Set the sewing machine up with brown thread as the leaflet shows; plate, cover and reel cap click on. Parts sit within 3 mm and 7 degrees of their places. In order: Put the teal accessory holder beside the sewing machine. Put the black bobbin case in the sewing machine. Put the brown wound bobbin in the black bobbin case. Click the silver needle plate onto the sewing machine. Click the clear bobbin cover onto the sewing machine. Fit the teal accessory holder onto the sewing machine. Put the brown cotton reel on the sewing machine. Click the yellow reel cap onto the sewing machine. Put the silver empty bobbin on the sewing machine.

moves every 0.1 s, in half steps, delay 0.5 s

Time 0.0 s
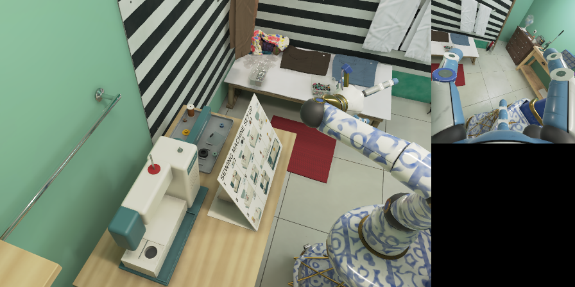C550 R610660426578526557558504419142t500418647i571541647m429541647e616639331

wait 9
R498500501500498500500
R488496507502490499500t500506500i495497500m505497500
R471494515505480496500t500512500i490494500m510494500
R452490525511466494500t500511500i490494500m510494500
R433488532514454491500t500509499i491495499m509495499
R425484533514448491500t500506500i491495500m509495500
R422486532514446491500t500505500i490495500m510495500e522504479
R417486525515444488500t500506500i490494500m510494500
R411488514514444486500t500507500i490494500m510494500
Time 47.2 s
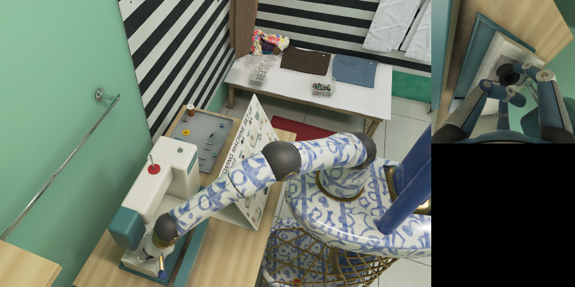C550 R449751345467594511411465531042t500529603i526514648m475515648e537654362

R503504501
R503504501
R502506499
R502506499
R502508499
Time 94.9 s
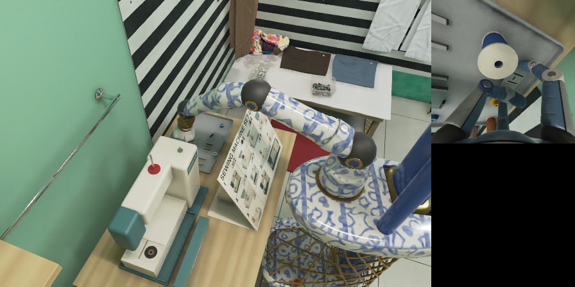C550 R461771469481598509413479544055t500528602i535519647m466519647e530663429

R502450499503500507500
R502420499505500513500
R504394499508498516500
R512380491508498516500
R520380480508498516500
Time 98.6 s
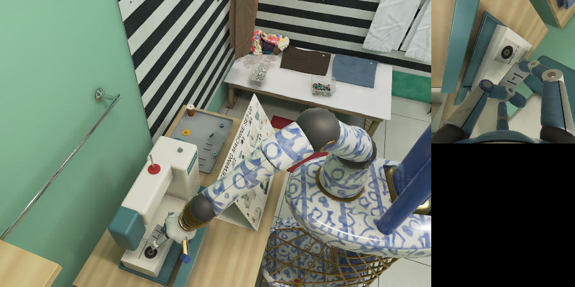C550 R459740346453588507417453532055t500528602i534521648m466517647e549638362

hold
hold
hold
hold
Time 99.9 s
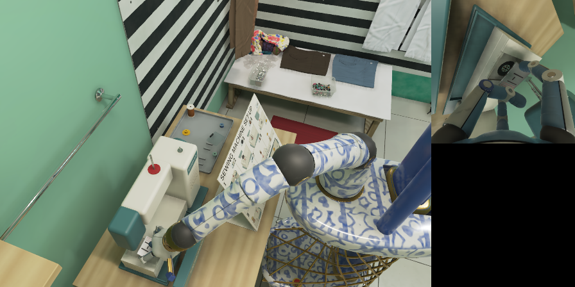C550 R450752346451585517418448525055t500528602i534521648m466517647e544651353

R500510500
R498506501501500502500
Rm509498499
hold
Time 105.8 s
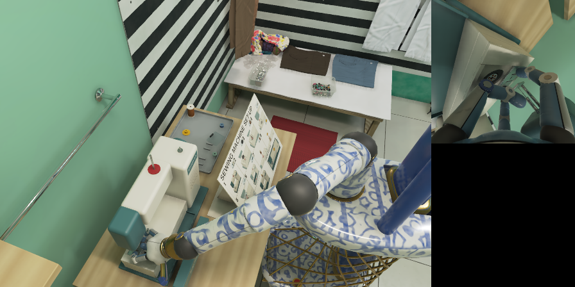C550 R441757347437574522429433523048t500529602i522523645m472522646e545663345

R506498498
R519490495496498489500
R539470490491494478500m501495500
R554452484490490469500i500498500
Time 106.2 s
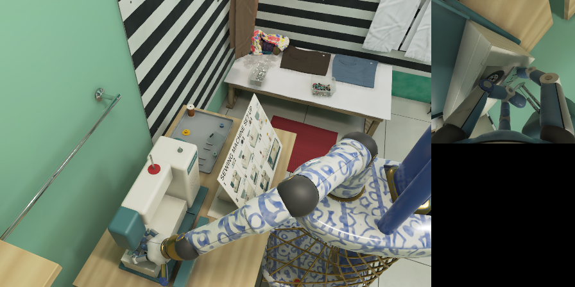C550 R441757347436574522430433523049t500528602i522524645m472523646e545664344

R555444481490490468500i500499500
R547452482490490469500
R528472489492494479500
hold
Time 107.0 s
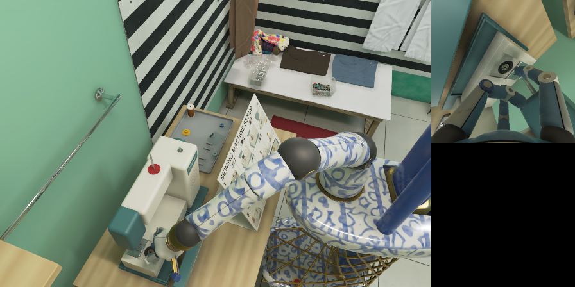C550 R455746343456589511414454521044t500529602i522519645m473518646e545644359

R526474505500494494500
R520476503500496494500
R513484501499498496500
hold
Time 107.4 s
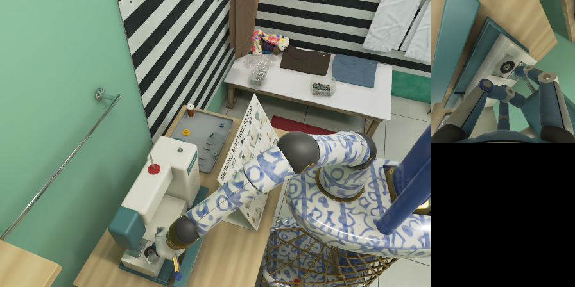C550 R456744343457590510413456520044t500529602i522519645m473518646e546642361

hold
hold
hold
Rt500499501
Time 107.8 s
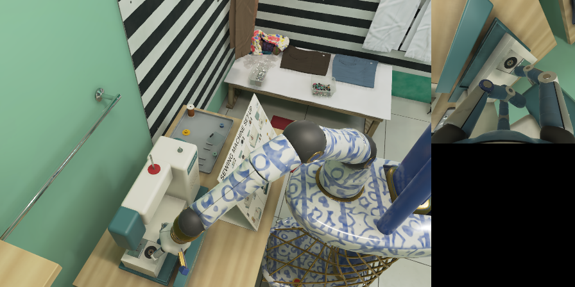C550 R460740343459591508411459518044t500529602i522519645m473518646e548637364

Rt500491516i506503502m494503502
Rt500460542i522510505m480511504
Rt500420546i538517503m465518502
Rt500406526i541519499m463519498
R500498500t500434505m474513496
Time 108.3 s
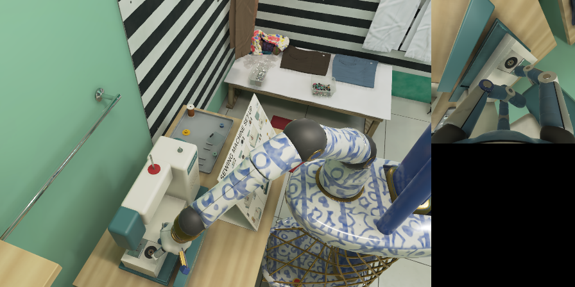C550 R460740343460591508411459518044t500528602i522519645m473518646e548637364

Rt500464494i514507496
hold
hold
hold
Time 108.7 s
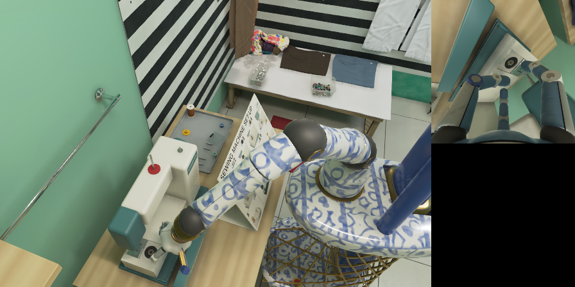C550 R460740343460591508411459518083t500471650i550531651m448531651e548637364

R511484502494506502500t500505500i498498500m502499500
R525464503486514503500t500513500i493495500m507496500
R536442516475526507500i490494500m510494500
R539428534469536510500t500509500i490494500m509495500
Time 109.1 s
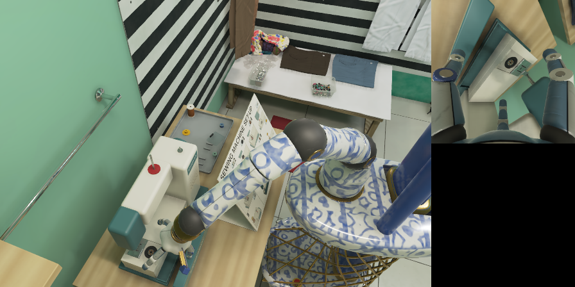C550 R460739343460591508411459518142t500419647i570541647m429540647e548637364

R535426553466542511500t500506500i490495500m509495500
R527430565466544511500i490495500m509495500
R520434574466544511500t500504500i490494500m509495500
R517436579468544510500t500505500i490494500m509495500
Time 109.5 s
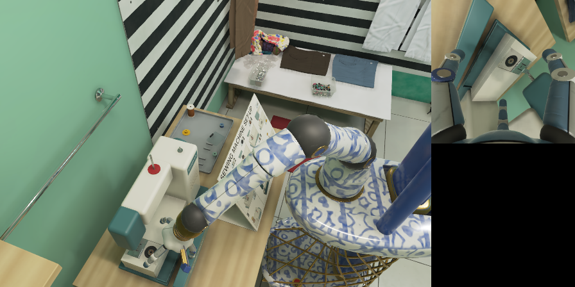C550 R464734344458591504413459527133t500428647i566538647m434538647e554630367

R517440583469544510500t500507500i490494500m509495500
R515444584469544510500t500508500i490494500m509495500
R516452586469546510500t500508499i490494496m510495499
R517458590471548507500t500508499i490494492m510494495
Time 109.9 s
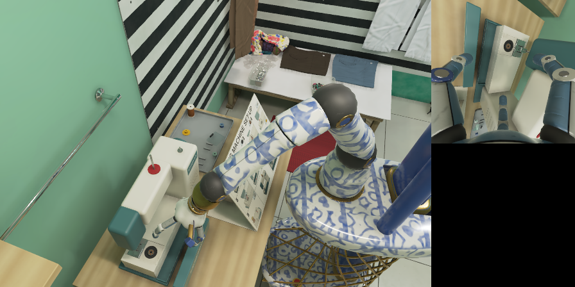C550 R470719355451587495430463561110t500435647i553531647m446531647e567617379

R518466594472548506500t500508499i490494488m510494491
R518474594474550504500t500509499i490494489m511494487
R519482595475552503500t500511494i490494493m510494490
R518488594477550502500t500512491i490495498m510494495
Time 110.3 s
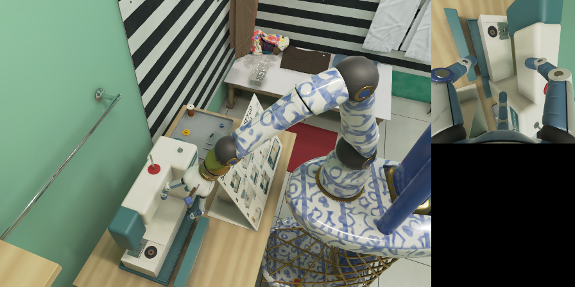C550 R473707373442581492456477587087t500444647i541524647m456525647e578611389

R518494594478550500500t500513488i495497499m509495498
R517498596478552500500t500511492i496498500m505497500
R519504595478552500500t500508496i496498500m505497500
R519508595478552498500t500506499
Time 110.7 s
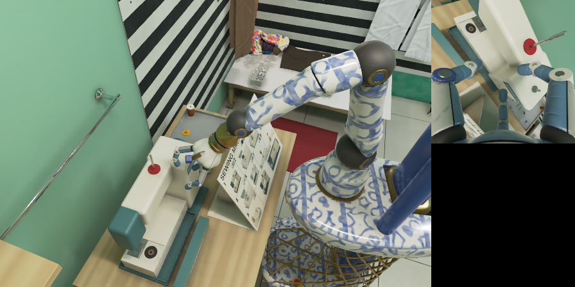C550 R477700393437578498491496599058t500455646i527516634m471517636e586608395

R517514596479552495500t500505500
R517518594479552495500t500505500
R517524594479552495500t500503499i499499499m501499499
R516530592479552495500t500504498i496497497m505497497
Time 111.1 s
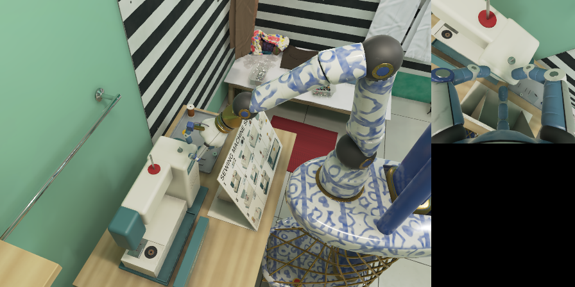C550 R481699413437578507527513595035t500471633i520512633m480512633e589607398

R515538591480552493500t500502500i500499500m501500500
R513542589479552491500t500502499i497499499m503499499
R512548587479552491500t500500501i502501502m498501502
R511554586477550491500i502501501m498501501
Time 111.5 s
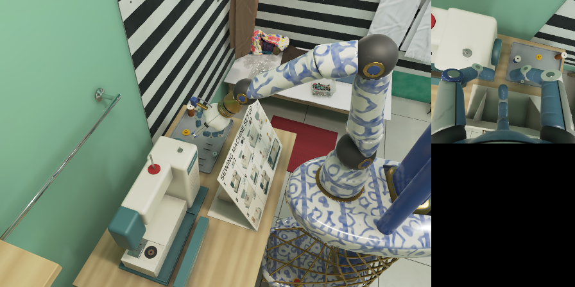C550 R485702433444581516560527575026t500477633i517510633m482510633e584608399

R512562583477550490500t500500501
R511566579478550487500
R509570576478550487500
R508574572477548485500
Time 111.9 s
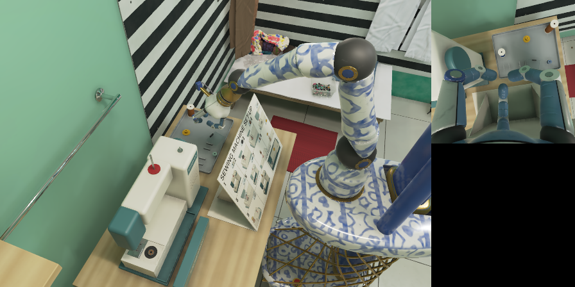C550 R489710453456587521585532543021t500480632i515509631m485509632e571613401

R507582570479548484500
R506590562478548483500
R504598545480546480500
R503606531479542478500
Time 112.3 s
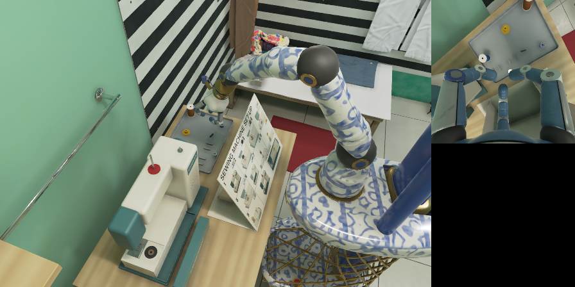C550 R491724470472594519596528504024t500480633i517510633m483510633e553624408

R499606515481536479500
R500596506484530480500
R500570500488520485500
R500544500493512492500
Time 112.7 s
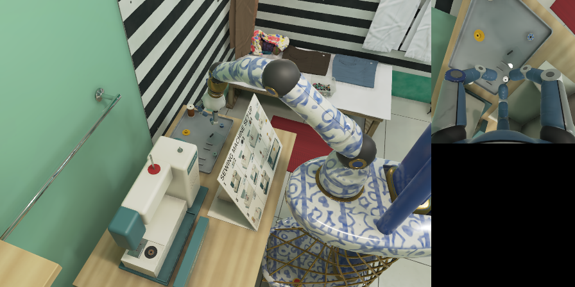C550 R493742483489599509593513466024t500480633i517510633m483510633e537644420

R500520500499506496500
hold
hold
hold
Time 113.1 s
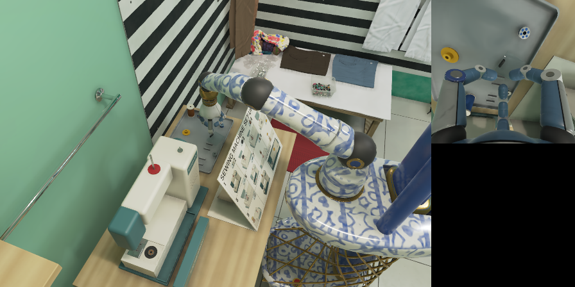C550 R494764486506600496582493443024t500480633i517510633m483510633e529665429

R501500502
R501502502
R501504504498498501500
R503504503
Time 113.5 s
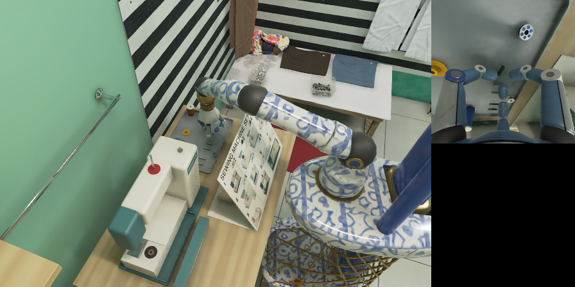C550 R494768486509599494579490440024t500480633i517510633m483510633e529668430

R503504501
R502506499
R500508500
R501510502
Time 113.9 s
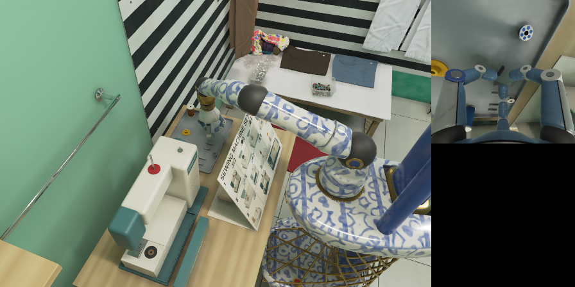C550 R494768486508599494580490440024t500480633i517510633m483510633e529668431

R500510500
R500510500
R500508500
R500508500
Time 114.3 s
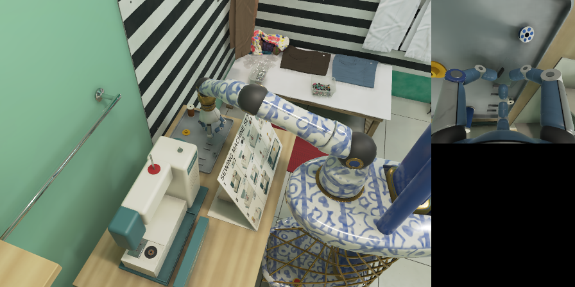C550 R494769486508599493580489441024t500480633i517510633m483510633e529669431

R500510500
R500510500
R500508500
R500508500
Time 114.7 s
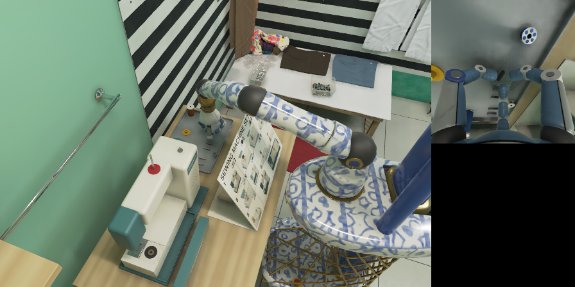C550 R494771487508599493580490441024t500480633i517510633m483510633e529670431

R500508500
R500500500
hold
hold
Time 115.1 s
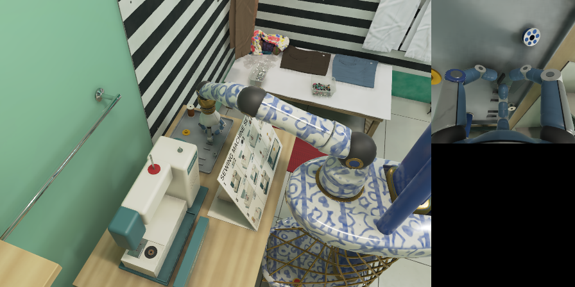C550 R494773487508599493580489441024t500480633i517510633m483510633e528672432

hold
hold
hold
R500498500
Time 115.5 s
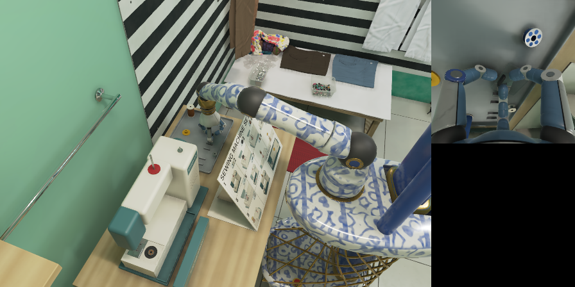C550 R494774487508599493580490441024t500480633i517510632m483510632e528672432

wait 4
R500498500
R500498496
R501500491
R502500493
hold
hold
hold
Rt500506500i496498500m504497500
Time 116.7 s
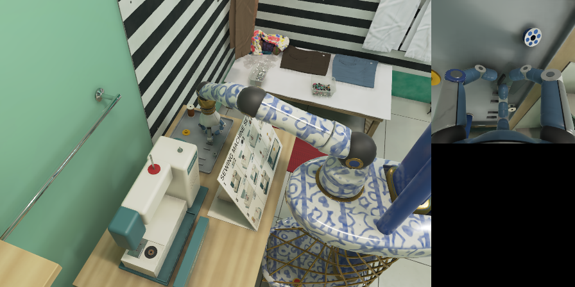C550 R494774486508599493580490441024t500480633i518510633m483510633e528671431

hold
Rt500505500i496498500m504497500
Rt500504500i496498500m505498500
Rt500504500i496498500m505498500
Rt500502500i496498500m505498500
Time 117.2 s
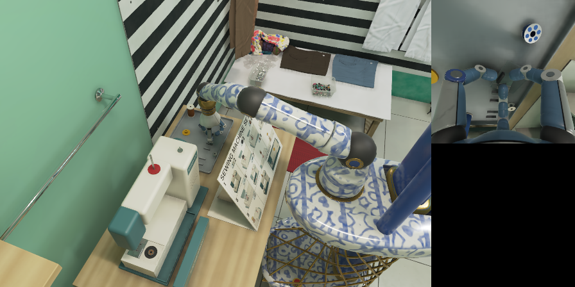C550 R494774485508599493580490441024t500480633i517510633m483510633e528671431

Rt500501499i499499499m501499499
Rt500503497i497498497m504497496
Rt500505496i494496495m506496494
Rt500506496i493496495m507495495
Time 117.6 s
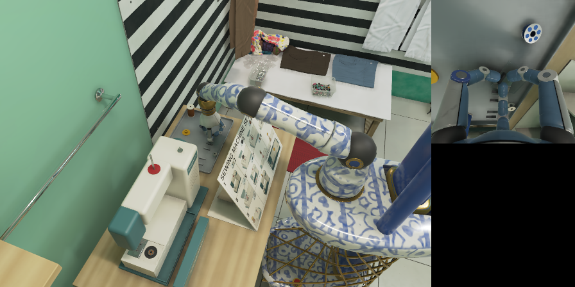C550 R494774485508599493580490441012t500487633i513507633m488507633e528671431

Rt500507496i494496496
Rm505495496
hold
hold
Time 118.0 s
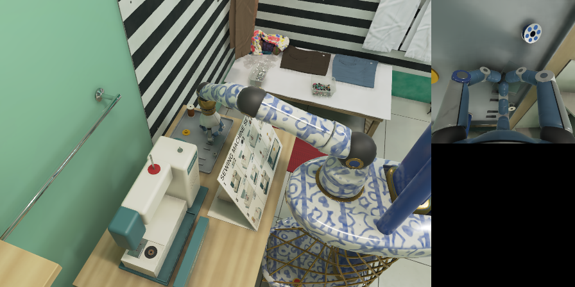C550 R494774485508599493580490441008t500487633i510506632m491506632e528671431

R500494500
R500486500
R501470497503494503500
R501450497507488508500
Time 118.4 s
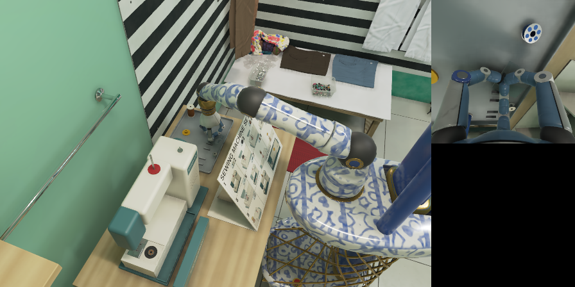C550 R494774485508599493580490441005t500488633i508506631m493506631e528671431

R501418497513478517500
R501390497517470521500
R502378484519464521500
R505378468520460518500
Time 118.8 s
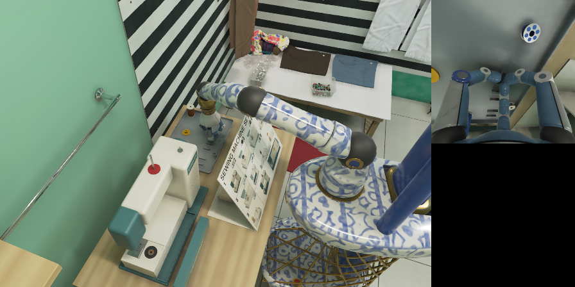C550 R494772485508599494580490441005t500488633i508506631m493506631e528668430

R505386451519454516500
R505394434518450514500
R506404421517448511500
R505412412515446507500
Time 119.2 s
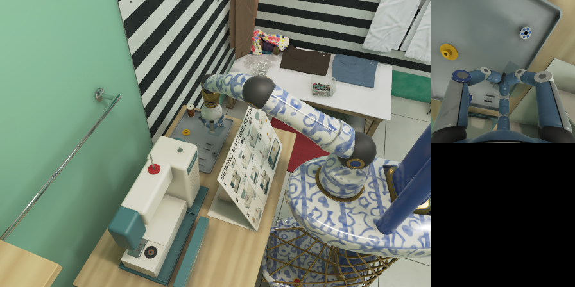C550 R494753485495600504590506456005t500488633i508506631m493506631e535647421

R505418406515446505500
R503426401515444505500
R501434395517444504500
R496442393517444504500
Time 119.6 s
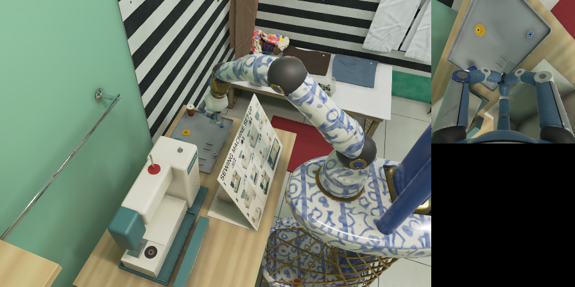C550 R495730474480597515597522490005t500488633i508506631m493506631e552624408

R490450390517442504500
R488458391517442504500
R486466390515442507500
R483474389515444507500
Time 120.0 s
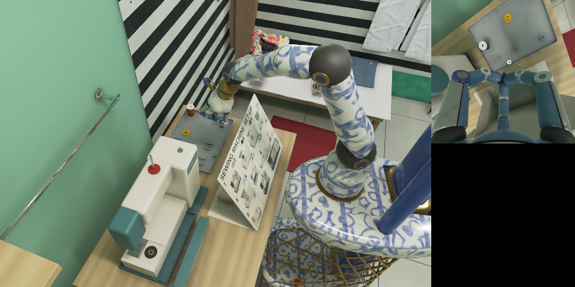C550 R496713454468593516591526532005t500488633i508506631m493506631e573612399

R480482390517444504500
R478488391517442504500
R475492390515442505500
R474498392515442505500
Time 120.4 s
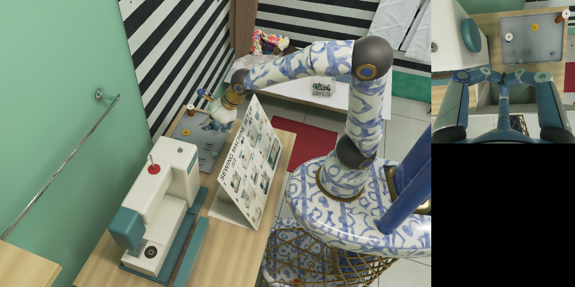C550 R494703430458590513569522569005t500488633i508506631m493506631e589607398

R472504393517442504500
R470512394517442504500
R469520396518444502500
R465530398518444497500
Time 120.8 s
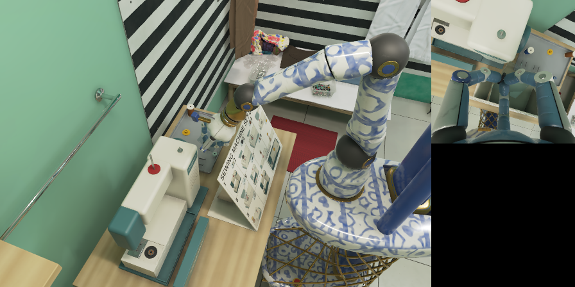C550 R489699407450587506534513593005t500488633i508506631m493506631e592607397

R460544402519444495500
R456558408521444492500
R455574416524448489500
R454588425525452486500
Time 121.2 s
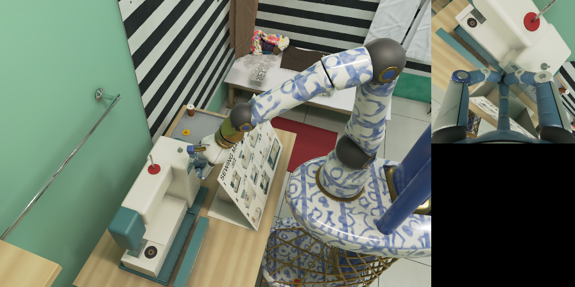C550 R483700384448585496493501600005t500488633i508506631m493506631e585608392

R452596437526454484500
R450602446525456482500
R445604452527456481500
R441604458527456481500
